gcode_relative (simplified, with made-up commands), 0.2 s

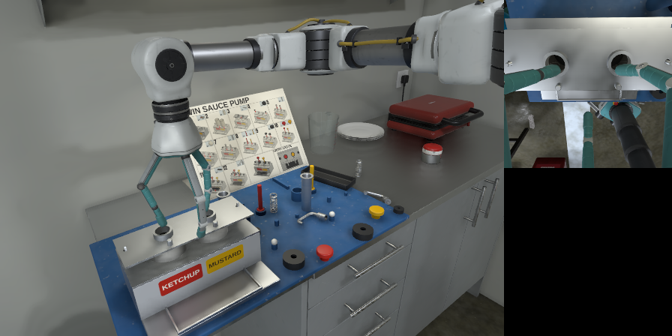R 513 -323 170, 0 1 -100, -100 -3 0, 86, tips 0 -50 199, 43 25 199, -42 25 199. Base. Camera 381 203 525, 1 -90 -43, -100 2 -6

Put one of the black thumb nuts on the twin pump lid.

G91 G1 X0.4 Y0.1 Z2.4 A0.0 B0.0 C0.0 S86.2
